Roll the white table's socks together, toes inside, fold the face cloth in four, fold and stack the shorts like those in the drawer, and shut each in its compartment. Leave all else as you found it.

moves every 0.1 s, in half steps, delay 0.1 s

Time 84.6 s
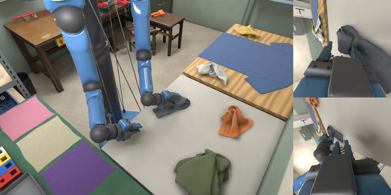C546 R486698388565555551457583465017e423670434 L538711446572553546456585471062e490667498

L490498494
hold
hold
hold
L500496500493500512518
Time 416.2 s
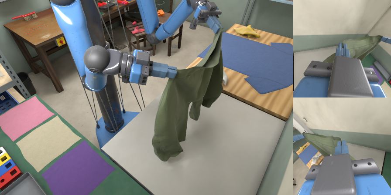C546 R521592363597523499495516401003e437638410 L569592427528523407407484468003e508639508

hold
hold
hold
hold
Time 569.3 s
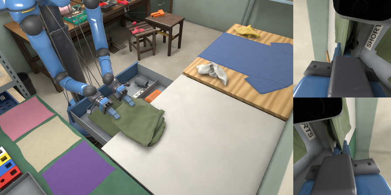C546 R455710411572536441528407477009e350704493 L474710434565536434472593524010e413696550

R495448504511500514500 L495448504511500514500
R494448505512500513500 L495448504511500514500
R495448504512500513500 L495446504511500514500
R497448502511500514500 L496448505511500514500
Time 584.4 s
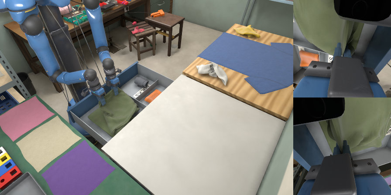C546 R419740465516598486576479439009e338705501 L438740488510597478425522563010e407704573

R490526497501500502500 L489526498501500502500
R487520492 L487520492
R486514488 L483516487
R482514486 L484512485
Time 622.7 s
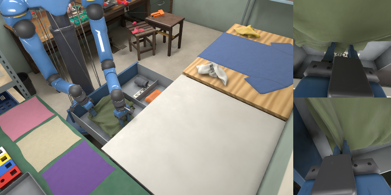C546 R405749450526597500574480436009e331714501 L459752432514598484571502571044e427699518

hold
hold
hold
hold
L500504500
hold
L500502500
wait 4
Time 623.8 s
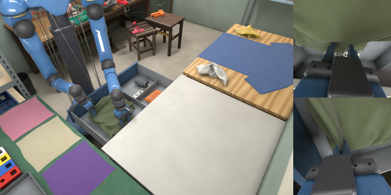C546 R405749450526597500574480436009e331714501 L459752432514598484571502571044e426699518

hold
hold
L500504500
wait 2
L500504500501500498460
L500504500501500498460
L500504500500500500460
L502504501500500500463
hold
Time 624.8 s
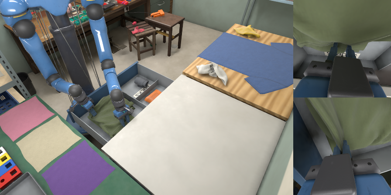C546 R405749450526597500574480436009e331714501 L459752432514598484571502571023e426699518

L502504504
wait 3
L501506503
hold
L502504504
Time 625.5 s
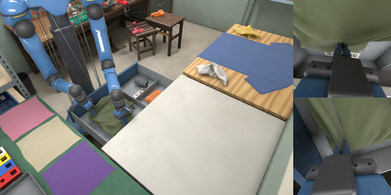C546 R405749450526597500574480436009e331714501 L459752432514598483571502571008e426699518

hold
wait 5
L507498509
L511492516
L514492520500498500500
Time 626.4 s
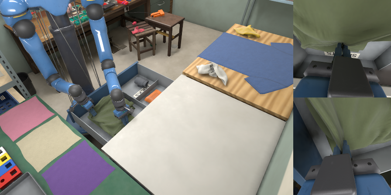C546 R405749450526597500574480436009e331714501 L460752433514598484571502571008e426700518

L516496521499498502500
L516498523498496503500
L516498523498496503500
L516498523496496502500
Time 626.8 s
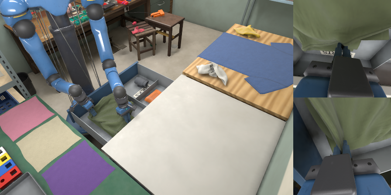C546 R405749450526597500574480436009e331714500 L463751437513598483569503572008e427702522

L515500525
L514500524499496502500
L516498523498496503500
L516498523496496502500
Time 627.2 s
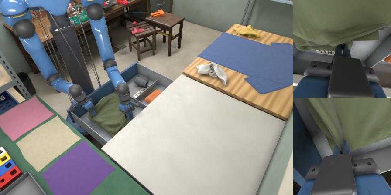C546 R405749450526597500574480436009e331714501 L466751443511598481567506574008e428704526

L516498521
L509500512499498502500
L502500504
hold
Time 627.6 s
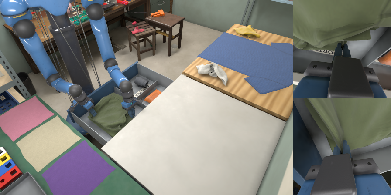C546 R405749450526597500574480436009e331714501 L469751447510597479566509575008e429706530

hold
L502502504501500498522
L505502507
L507502509
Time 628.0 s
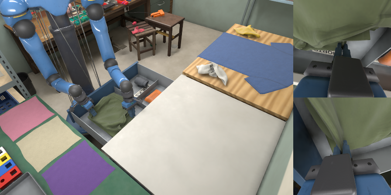C546 R405749450526597500574480436009e331714501 L469751447510597480565509575008e429706530

L508500510
L508500510
L508500510
L506500510
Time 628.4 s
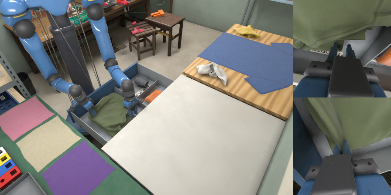C546 R405749450526597500574480436009e331714501 L471751449510597480565509575030e429706531

L506498510
L505480507
L503460506
L502452504
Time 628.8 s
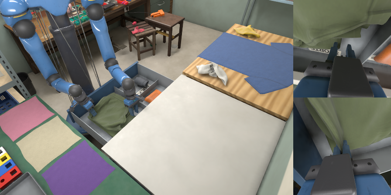C546 R405749450526597500574480436009e331714501 L472748451510597480565509575030e429707532

L501456503
L502472501
hold
L500498500
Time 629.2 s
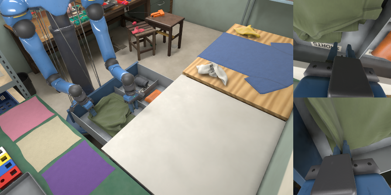C546 R405749450526597500574480436009e331714501 L473741452510597480565509575030e430706531

hold
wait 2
L473486475499496502478
L448472451499494502500
L438466443500492500500
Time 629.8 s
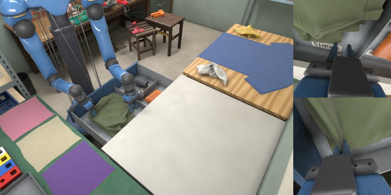C546 R405749450526597500574480436009e331714501 L471740450510597480564509576030e430705530

L440470444500492500500
L439488446500494500500
L437508445503494499500
L437518445
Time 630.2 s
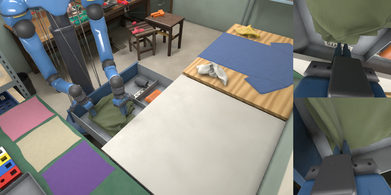C546 R405749450526597500574480436009e331714501 L457734437511597480560509579006e426701521

L441520450501496498500
L463526469
L487532490
L498536499
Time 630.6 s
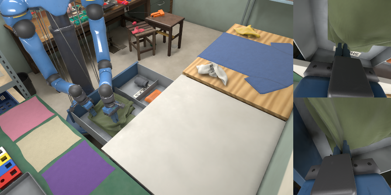C546 R405749450526597500574480436009e331714501 L445739427513598483558507581006e422698514

L500534500
L499520502
hold
hold
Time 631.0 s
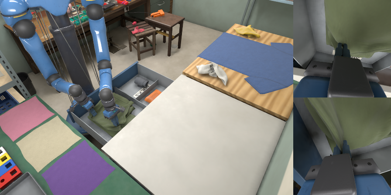C546 R405749450526597500574480436009e331714501 L445746427513598482558507581006e421698515

L500498500
L500500500
L500504500
L498508499
L498510499
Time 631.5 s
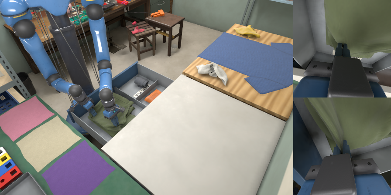C546 R405749450526597500574480436009e331714501 L445746427513598482558507581006e421698515

L500510500
L500512500
L500512500502500501500
L500510500
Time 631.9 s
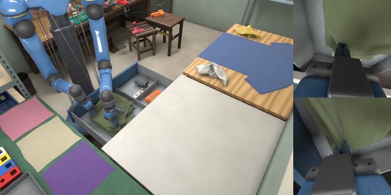C546 R405749450526597500574480436009e331714501 L445749426513598482558507581006e421698515

L501510498
hold
hold
hold
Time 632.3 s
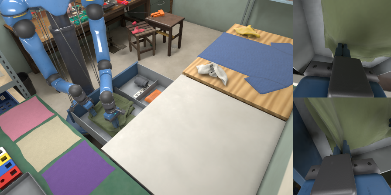C546 R405749450526597500574480436009e331714501 L445750426512598483558507581006e421698514

L494502490
L490502478501500498500
L490502473
L488502472
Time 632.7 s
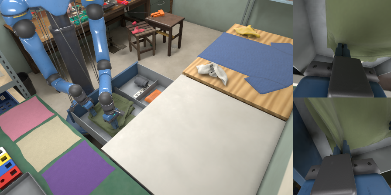C546 R405749450526597500574480436009e331714501 L444751423513598484558506581006e421696512

L488502472
L490500473
L490500473498498499500
L490500473
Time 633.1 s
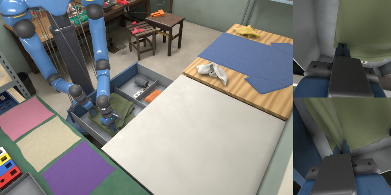C546 R405749450526597500574480436009e331714501 L441751417513598484558506582006e421692507

L490498473
L489498475
hold
L498498496
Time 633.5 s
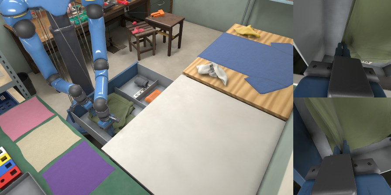C546 R405749450526597500574480436009e331714501 L439751412514598483557506582006e420687501

hold
hold
R497500501499500502527 L501486498500500500538
R493502500500500504500 L499472497
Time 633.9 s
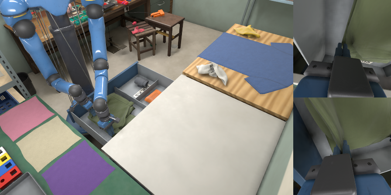C546 R405749450526597500574480436009e331714501 L439750412514598483557506582006e420686500

R492502502500500507500 L500464496
R491500504500500507500 L501466498
R490498506501498505500 L505470503
R486500508501498505500 L509476508497500501500
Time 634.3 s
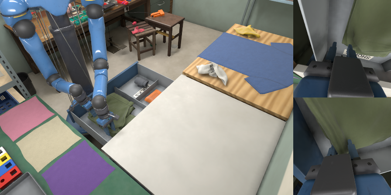C546 R403750451521598500575484436036e331714500 L439743411514598483557506582042e420686500

R486500508502500508500 L512478512496500500500
R485500510502500508500 L511478513496500500500
R487500511503498506500 L509478512
R485500510503498506500 L511478513497502501500
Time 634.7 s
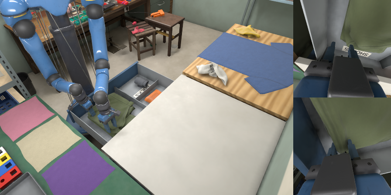C546 R400750453516599502576489436036e331714501 L442738414514597480557509582044e421689503

R486500508503500506500 L512476512
R485498510501500505500 L511478513497500501500
R489486507499500502500 L517482519496500500500
R494470503496500495500 L526488527495500497500
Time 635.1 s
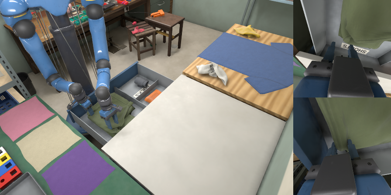C546 R397749455512599503577492437037e331714501 L444733416513597478558511581044e422691506

R495464501495500493500 L528490531495498497500
R497462498495502493500 L528488531497498498500
R503452488493502489500 L524492526498500499500
R510442478490502482500 L519494523
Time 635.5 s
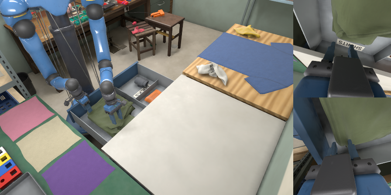C546 R396741454518598499576485436036e329714502 L450731423515595474557513581044e423696512

R513440473489502480500 L517494522
R512444475490502482500 L516496521
R509464484494502490500 L509498512
L502498504
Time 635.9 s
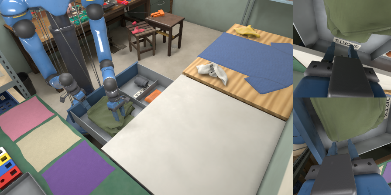C546 R398728449531595491572470437036e330714501 L454730427515595474558513581044e425698516

hold
hold
hold
L506500513501488503510
L512502523502474508500
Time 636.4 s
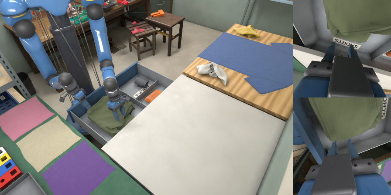C546 R399728449532594491572470437036e330714500 L454730428515595474558513581044e425699516

L513504526502470508500
L513504526502470508500
L512504528502470508500
L513502526502470508500
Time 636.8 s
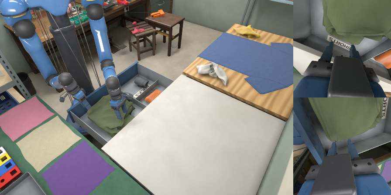C546 R399728449532594491572470437036e330714501 L457731433514597479538514591054e426700518

L513502526504470509500
L511502525504472509500
L511504525502472508500
L513504526502470508500
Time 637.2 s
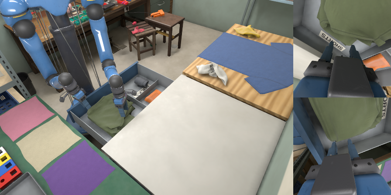C546 R399728449532594491572470437036e330714501 L459731439512598484516514598054e427700519

L512502528502470508500
L511502525503470506500
L511508525505470507500
L511512525505470507500
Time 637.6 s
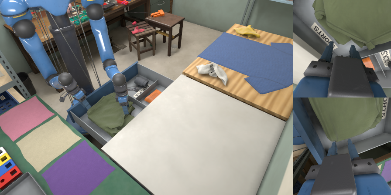C546 R399728449532594491572470437036e330714501 L462732444509599488492513599054e429701521

L510514527506472506500
L508512526506472506500
L509512524504470505500
L509512524504470505500
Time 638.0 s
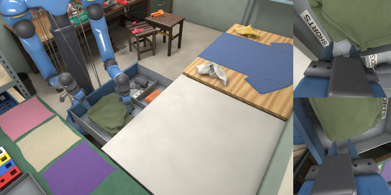C546 R399728449532594491572470437036e330714501 L464735450506600494469508595054e430702523

L508512526505470507500
L508512526505470507500
L509512524506472506500
L509512524506472506500
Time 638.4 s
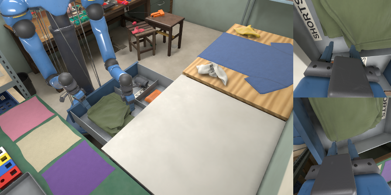C546 R399728449532594491572470437036e330714501 L466738456502600498447503585054e431703525

L508512526504470505500
L507512523504472505500
L506506513502484504500
hold
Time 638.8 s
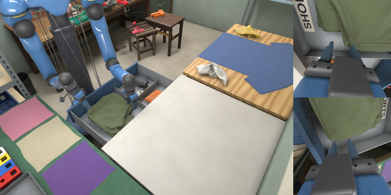C546 R399728449532594491572470437036e330714501 L468741461498600502430497571054e432704527

hold
L500500500500500500500
L499500502500502500490
L499500502497514498500
L499502502494526499500
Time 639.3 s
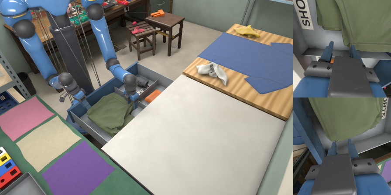C546 R399728449532594491572470437036e330714501 L469741462497600502429496570054e433704527

L499502502492530498500
L499502502493530496500
L499502502493530496500
L499504502492532498500
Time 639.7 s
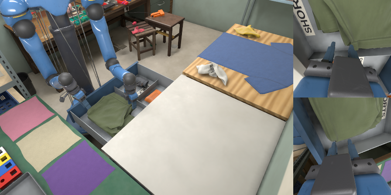C546 R399728449532594491572470437036e330714501 L468741462499600498445502584044e431705530

L499504502492532498500
L499502502492530498500
L498502503493530496500
L498502503493530496500
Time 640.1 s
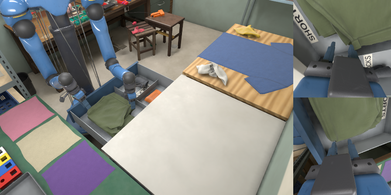C546 R399728449532594491572470437036e330714501 L468742462500600492467508594044e430707533

L499504502495530497500
L499506502495530497500
L499508502495528497500
L499508502495528497500
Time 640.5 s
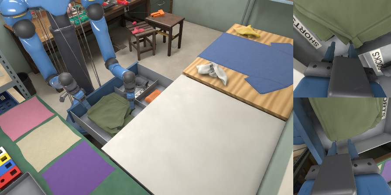C546 R399728449532594491572470437036e330714501 L468743463500599487490513599044e429708536

L499506502495530497500
L499506502495530497500
L499506502495528497500
L499506502495528497500
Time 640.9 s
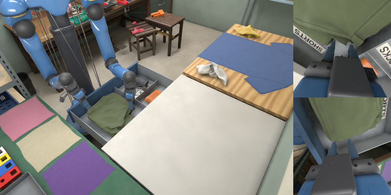C546 R399728449532594491572470437036e330714501 L468745463499599483513517598044e428709538

L499506502495528497500
L499506502496526495500
L499504502498516496500
hold
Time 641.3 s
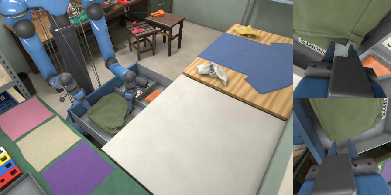C546 R399728449532594491572470437036e330714501 L468746463498598480534520592044e427710540

hold
hold
L500504500
L500508500
L499512502
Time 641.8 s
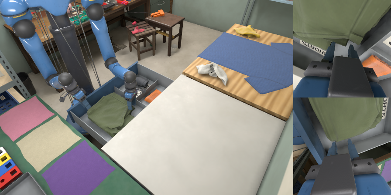C546 R399728449532594491572470437036e330714501 L468747463498598480536520591044e427710541

L497512501
L498510499499500502500
L500510500
L502510501
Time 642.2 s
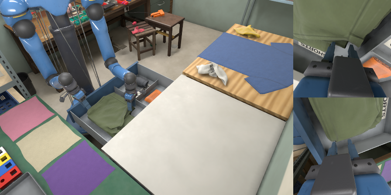C546 R399728449532594491572470437036e330714501 L467750463498598479536520591044e427710541

L500510500
L500510500
L499508502
L499504502
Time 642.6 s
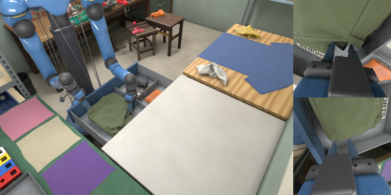C546 R399728449532594491572470437036e330714501 L467752463497598479536520591044e427710542

hold
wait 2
L500502500500500500490
L500502500500500500490
L500500500500500500490
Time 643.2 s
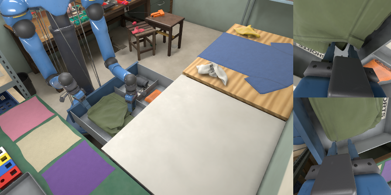C546 R399728449532594491572470437036e330714501 L467752464497598479536520591044e427711542

L498500499500500500461
hold
hold
hold
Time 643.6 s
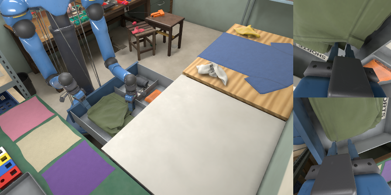C546 R399728449532594491572470437036e330714501 L467753464498598480536520591018e426711542

hold
hold
hold
hold
L501502498
